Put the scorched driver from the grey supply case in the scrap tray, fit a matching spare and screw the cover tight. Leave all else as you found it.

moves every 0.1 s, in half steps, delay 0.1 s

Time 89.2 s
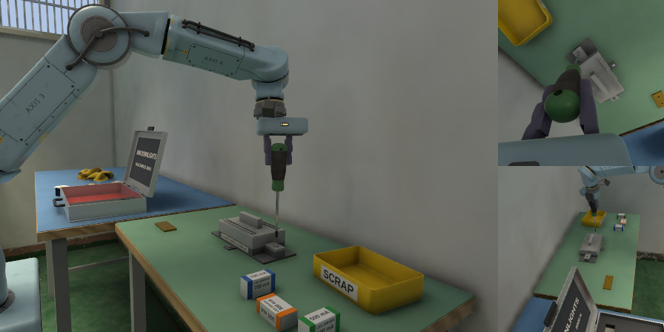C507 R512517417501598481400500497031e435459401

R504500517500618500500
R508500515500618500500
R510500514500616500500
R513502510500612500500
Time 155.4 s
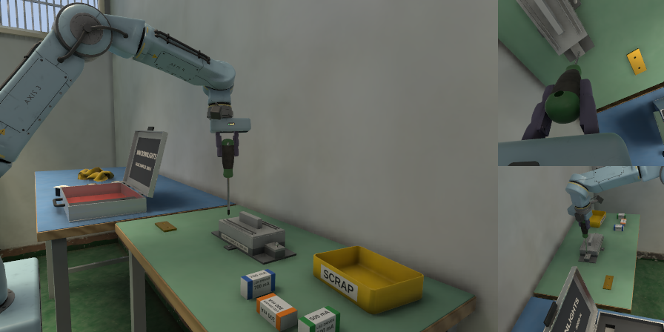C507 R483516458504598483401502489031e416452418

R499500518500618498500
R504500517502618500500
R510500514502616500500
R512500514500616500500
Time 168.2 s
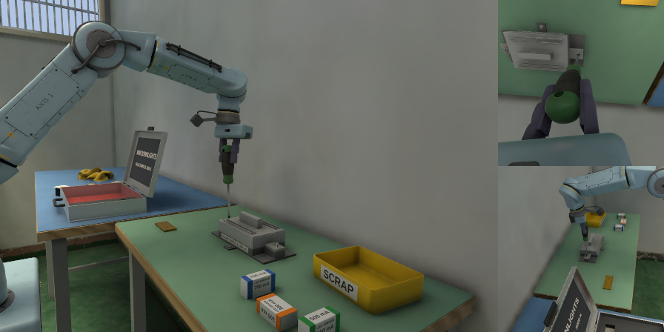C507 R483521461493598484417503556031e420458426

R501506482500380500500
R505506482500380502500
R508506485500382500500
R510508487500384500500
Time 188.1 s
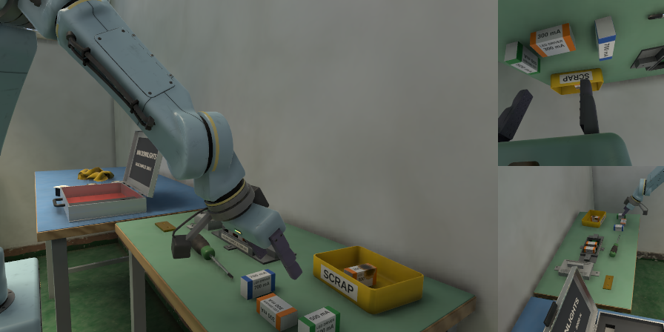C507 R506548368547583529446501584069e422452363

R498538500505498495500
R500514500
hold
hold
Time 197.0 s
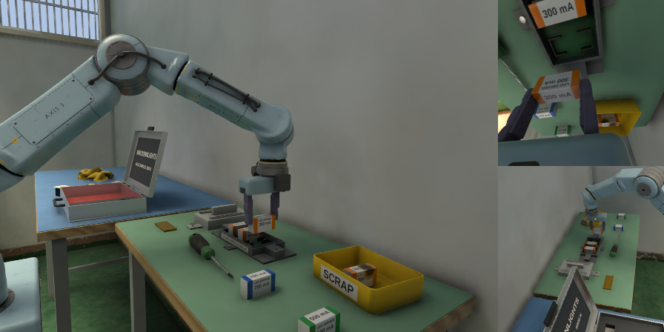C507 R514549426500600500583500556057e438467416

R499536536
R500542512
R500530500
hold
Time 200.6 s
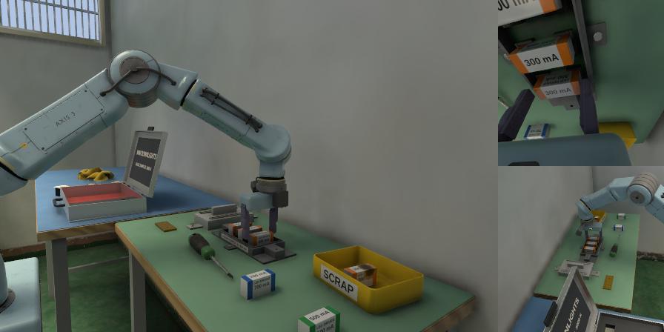C507 R514557433500600500582500557066e441473422

R461456561500452500500
R443484585500432500475
R433496597500422500500
R430500603500416500500
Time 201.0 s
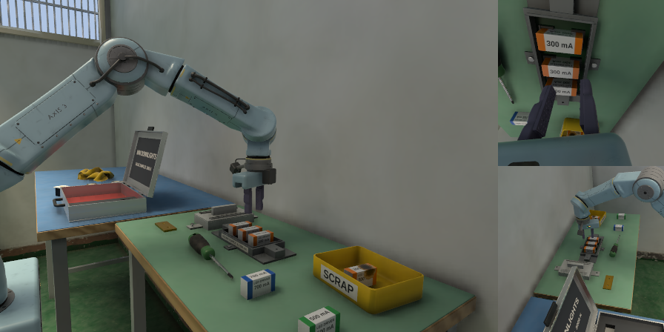C507 R505548448500600500553500585034e434467423

R430500601498418500500
R431500599498420500500
R431500599500420502500
R440506588500420502500
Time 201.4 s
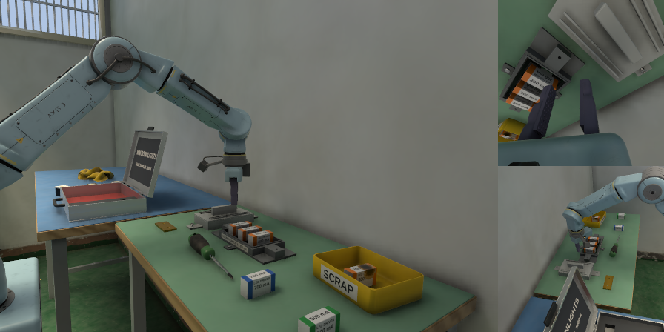C507 R489548470500600500492500600034e427464429

R451514572500420500500
R464514549500436500500
R483506522500470500500
hold
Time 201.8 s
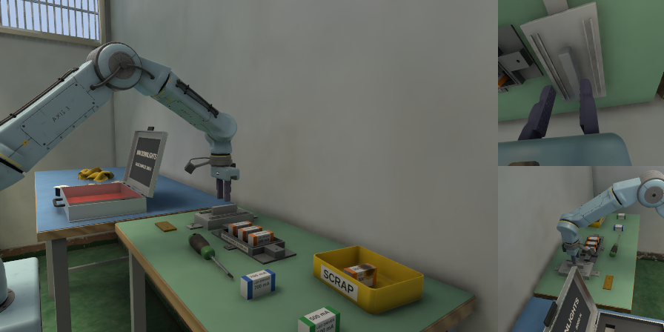C507 R479550484500600500444501583034e425465433

hold
hold
hold
R502500498
hold
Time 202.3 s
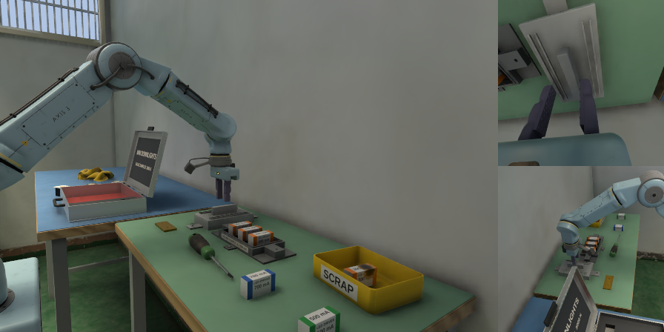C507 R479550483500600500444500583034e425465433

hold
hold
R504522501500500500496
R506544499
R504546499
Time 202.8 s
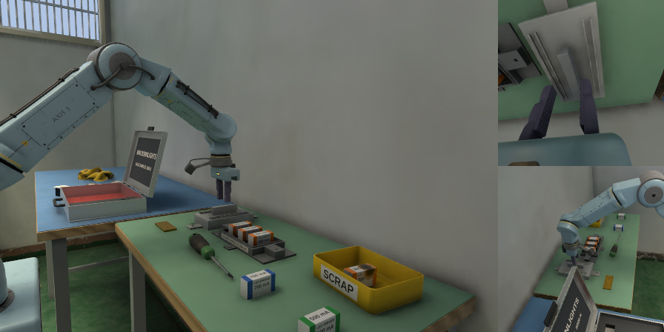C507 R480552483501600500444500583031e426466433

R502532498502500500487
R503516496
R505506495
R503500496
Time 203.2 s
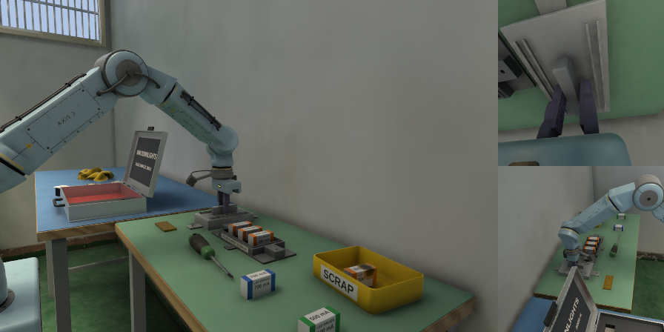C507 R481559483500600500444500583017e428469434

hold
R500500500500500500482
hold
R500500500
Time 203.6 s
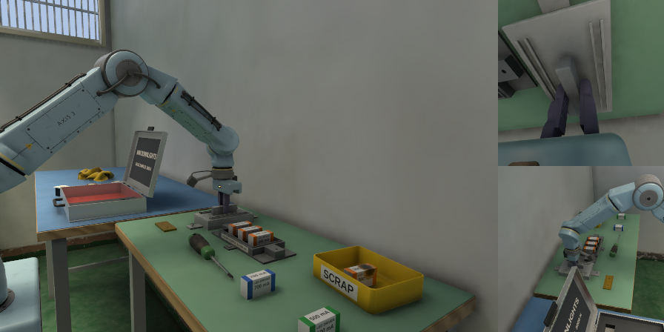C507 R481560482500600500444500583014e428469434

hold
hold
hold
hold
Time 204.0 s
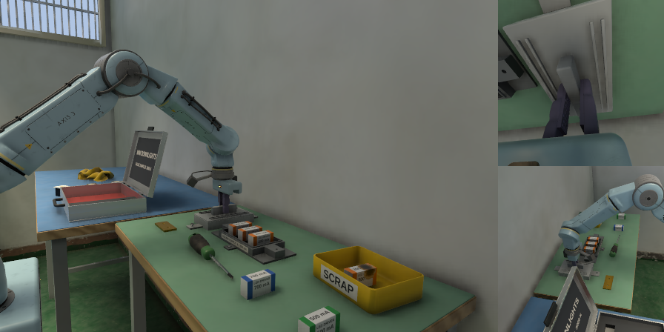C507 R481560482500600500444500583013e428469434

hold
hold
hold
hold
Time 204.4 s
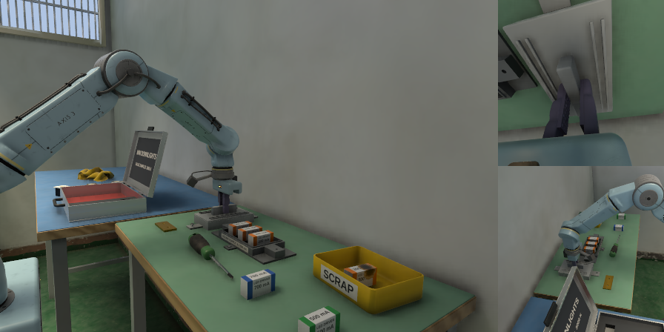C507 R481560482500600500444500583013e428469434

R500458500
R501420496500504500500
R507418481500518500500
R517448468500532500500
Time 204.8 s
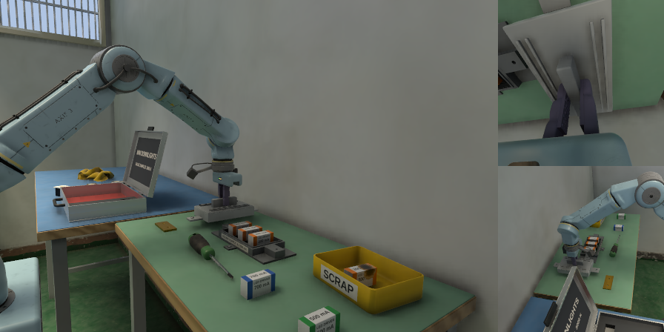C507 R481551482500600500445500584013e426466432

R525472453500544500500
R529488444500554500500
R531496440500558500500
R531498440500558500500
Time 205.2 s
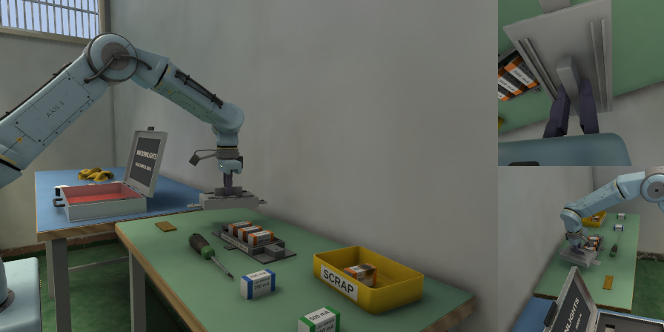C507 R486544472500600500475500597013e425462428

R531498438500558500500
R532498436500558500500
R531498438500560500500
R531498438500560500500
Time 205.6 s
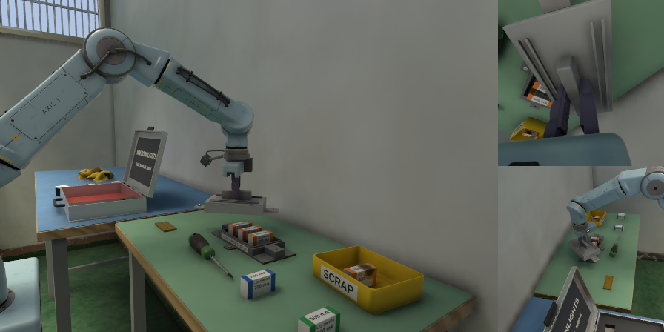C507 R493544459500600500519500598013e426461425

R531500440500558500500
R529502440500558500500
R526506449498552500500
R520512461498546500500
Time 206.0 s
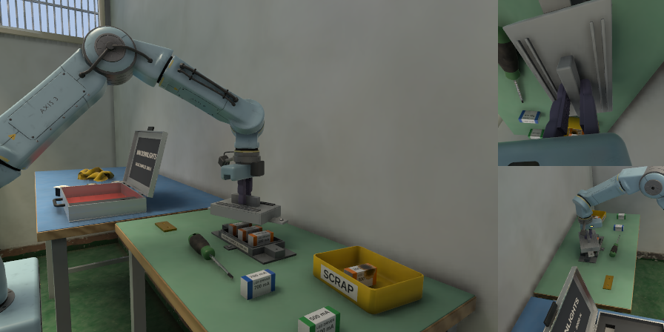C507 R500544445500600501561500579013e428462423

R511524477500536500500
R503532490500526500500
R500522500500514500500
R500506502
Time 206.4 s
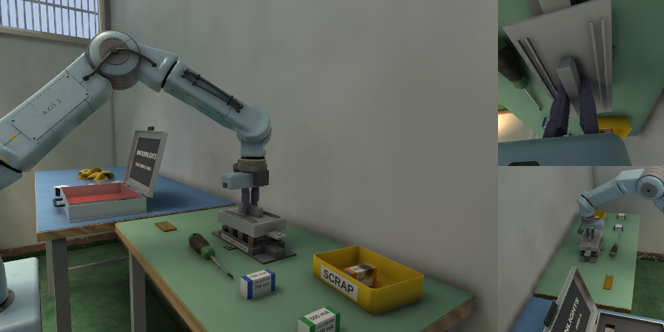C507 R503549440500600500581500559013e431464424

hold
R500498500500500500500
R500500500
R500508498
R501516496
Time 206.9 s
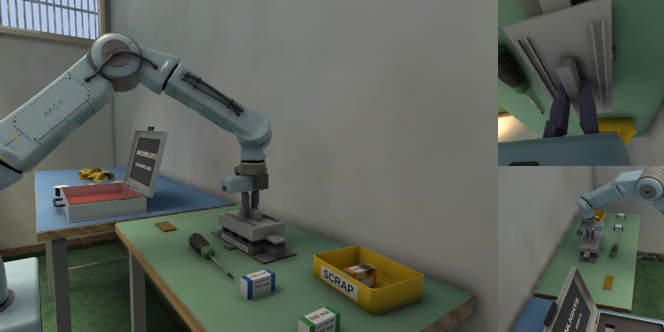C507 R503551440500600500582500557013e431465424

R501514496
R500508500
R500508500
R500508500
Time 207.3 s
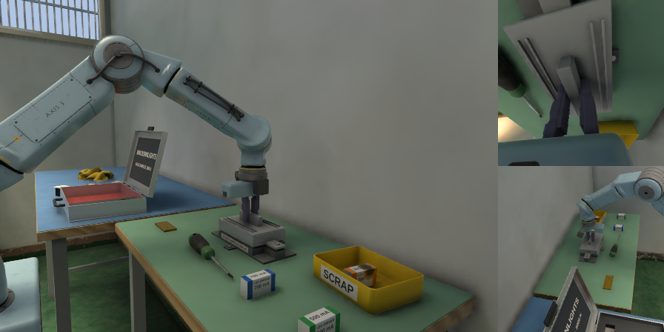C507 R503554439500600500582500557013e432466424

R500506500
hold
hold
R500504500
R502502502
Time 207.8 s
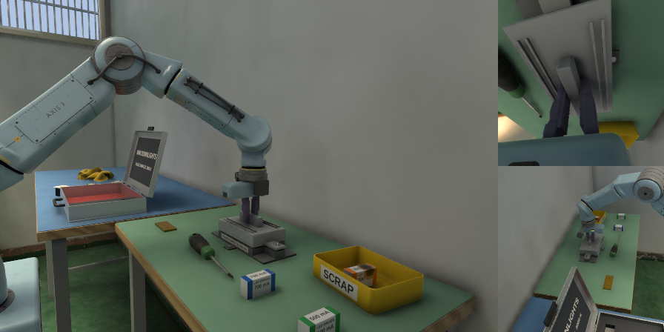C507 R503554439500600499582501557013e432466425

hold
R499500504502500498500
R498498502
R496498499
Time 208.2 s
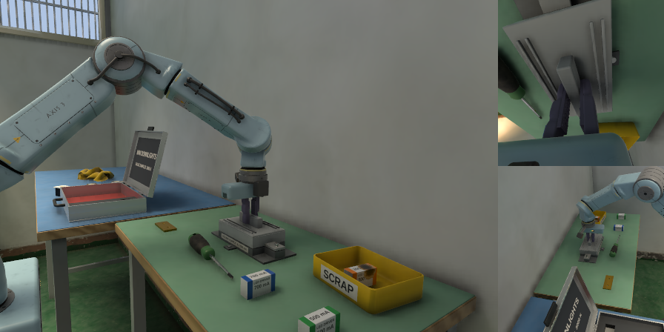C507 R503554440500600500582500557013e432466425

R496498497
R498498498
R500498498
R503498496
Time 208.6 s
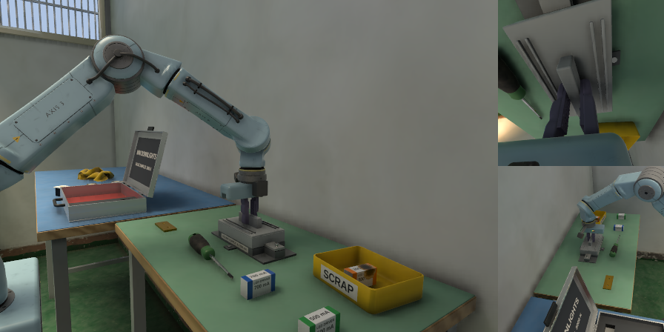C507 R503554439500600500582500557013e432465424

R504498499
R504498503
hold
R501498504
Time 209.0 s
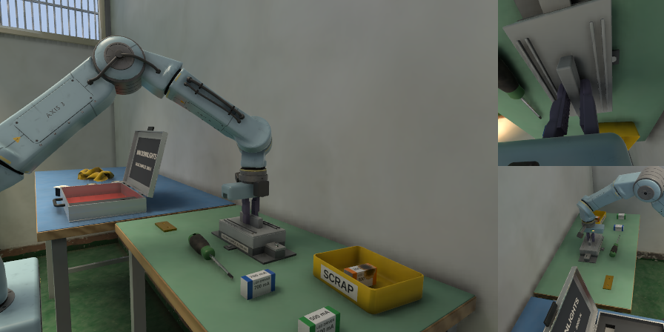C507 R503554439500600500582500557013e432466424

R499498504
R497498504
R498500502
R500502500
hold
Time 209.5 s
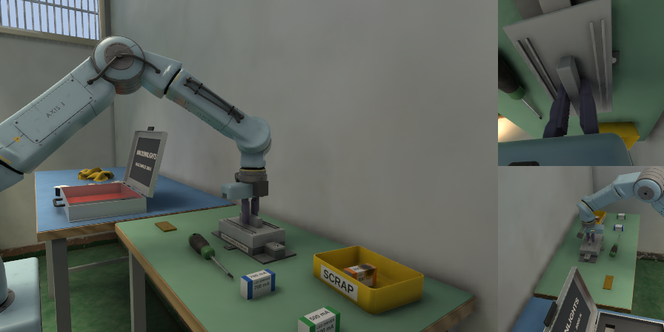C507 R503555439500600500582500557013e432466425

hold
R500502500500500500514
hold
hold
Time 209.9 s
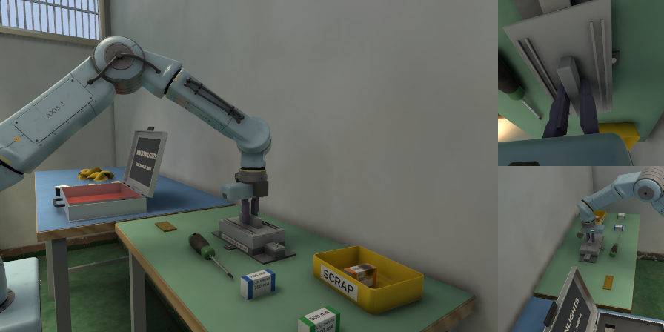C507 R503555440500600501583500557017e432466424

hold
R498494498498500500505
R496462499
R484430496498502498526
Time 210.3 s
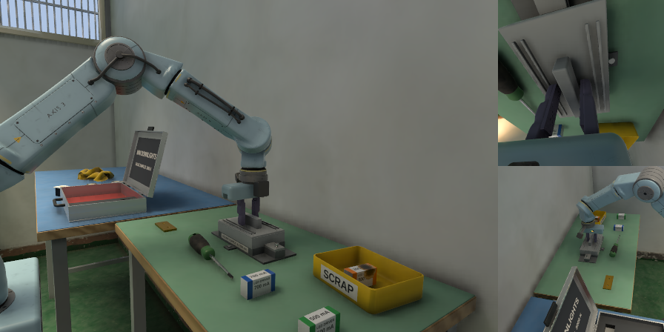C507 R504554440500600500582500557029e432466425

R449442490493504495500
R413480487487506494500
R395496486483508491500
R399504483485508490500
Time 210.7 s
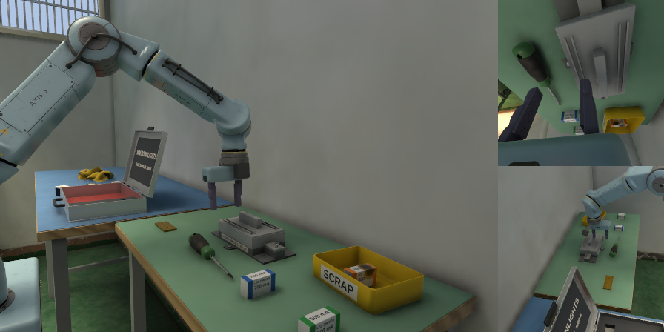C507 R490544438505600493584500554054e420457424

R433526488489506492500
R467542493492504497500
R488532498494502499500
hold
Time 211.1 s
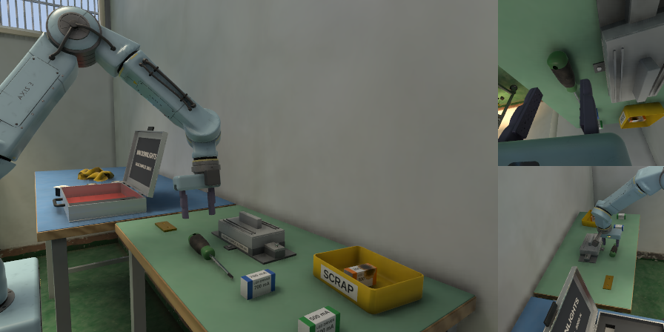C507 R477550435509599486586499550054e409451426

hold
hold
R501516490485500492497
R503532478468500483495
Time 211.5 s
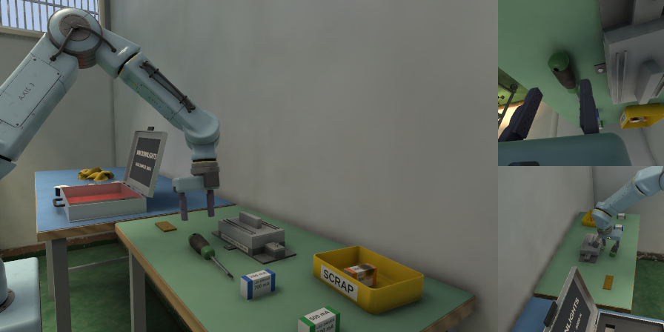C507 R477551435510598484586499550054e409452427

R503538478461500478500
R504534476461502476500e478544580
R503532480468500481500e481546572
R502532484476500486500e486546565
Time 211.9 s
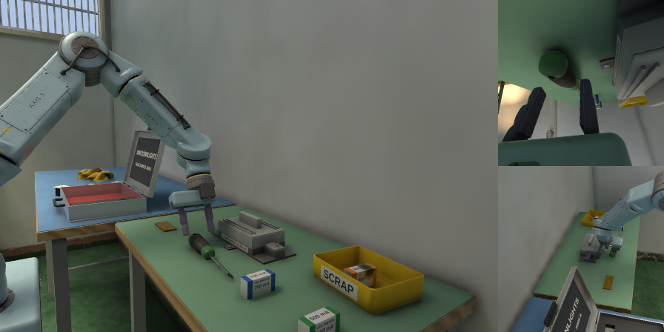C507 R478559430525587458587500550049e405459441

R501532492487500492500
R498530498496500497489
R495518495
R492506497500500500460
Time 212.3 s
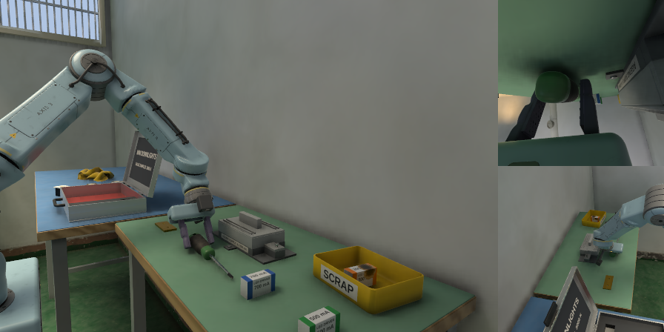C507 R478565428529582451587500550040e404467451

R494500497500500500462
hold
hold
hold
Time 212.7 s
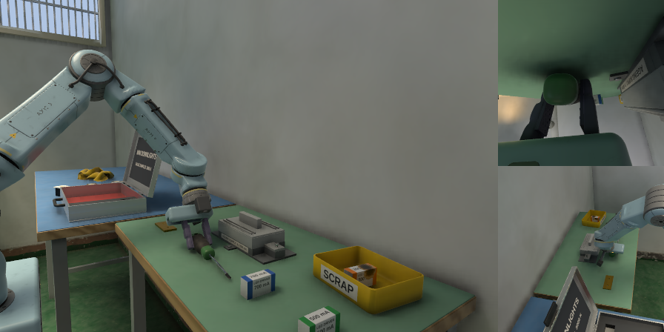C507 R477566428529582451587500550032e404467451

hold
R487460490514488512500e485452449
R473422478529474524500e473406393
R467412465536466530500e480398360
R469428467533464533500e492418353
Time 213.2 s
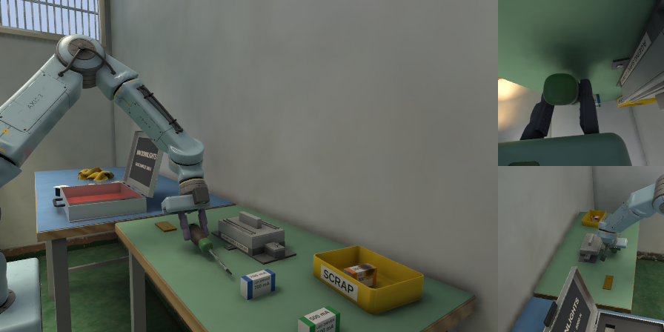C507 R474557425525589463581501558032e401457440

R473436462531460533500e496440362
R480444459528458532500
R482452457523456534500
R489458454517454535500
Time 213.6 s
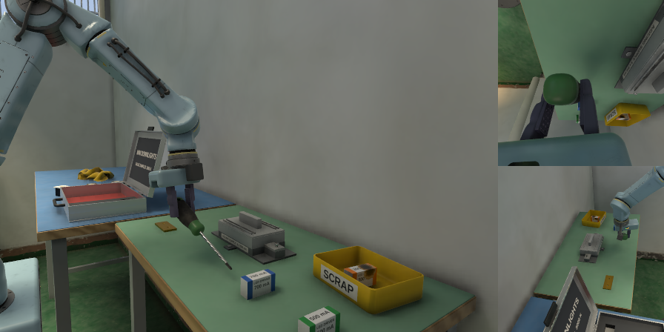C507 R468543417509599491560502580032e399443411

R495462453513452534500
R501464454511450536500
R511468455508444540500
R519470454504436543500
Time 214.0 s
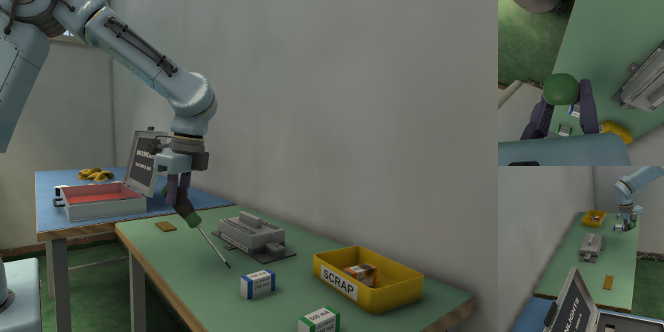C507 R466534407483599501527503596032e405443403

R528472460500432542500
R531474466494432542500
R534482479488430541500
R536486491482428538500
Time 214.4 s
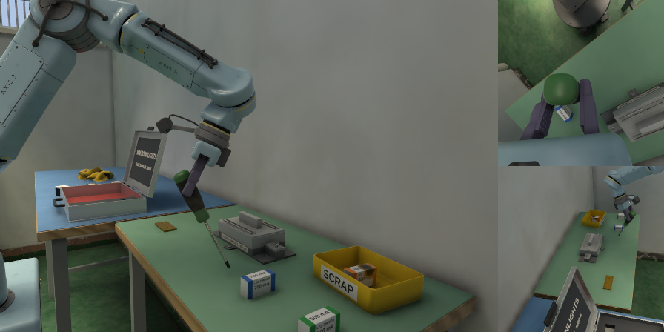C507 R472527398456589486477504597032e420450404

R536490503477428535500
R534494513475428531500
R536496519474426528500
R535496521474428528500
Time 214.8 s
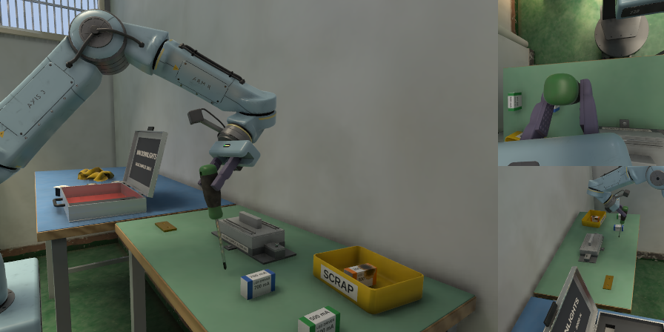C507 R480525398452570447428504570032e430459412

R524506518481452519500
R509518507493480507500
R500514498
hold
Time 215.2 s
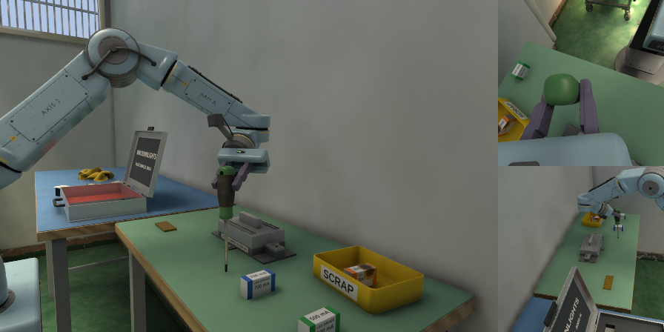C507 R485527401467556424408500539032e431463421

R500506500
hold
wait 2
R500506500502500500505
R500508498
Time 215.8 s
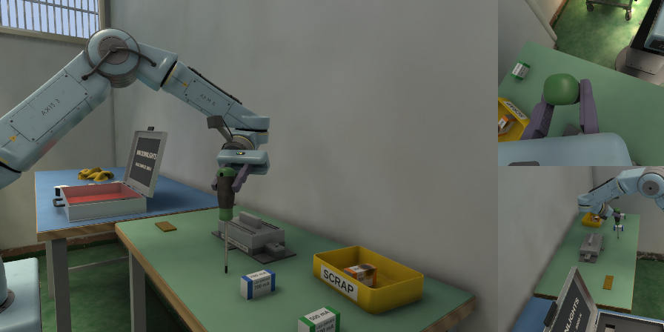C507 R485527401468556424408500539032e431463421

hold
R498510500513502496500
R498512500528502490500
R500512500536500487500
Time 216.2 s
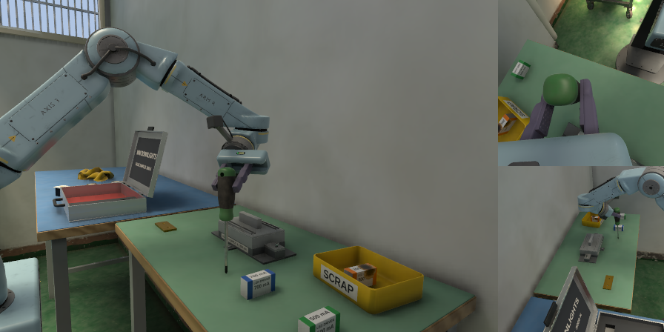C507 R485527401469558425408501539032e431462420

R500512502536500487500
R500512502536500487500
R500512502538500487500
R497512504540500488500
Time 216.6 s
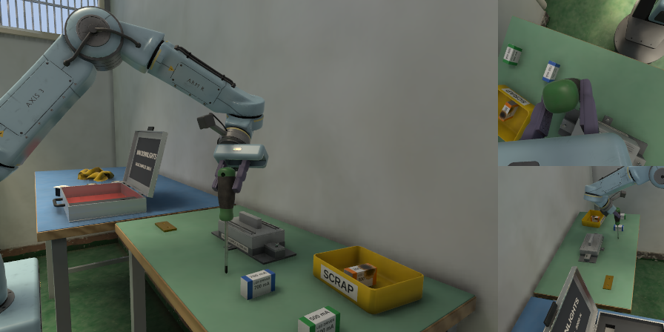C507 R486528401477578442408502539032e426455411

R497512504540500488500
R497510504540500490500
R499510506538500489490
R497510504527502494500
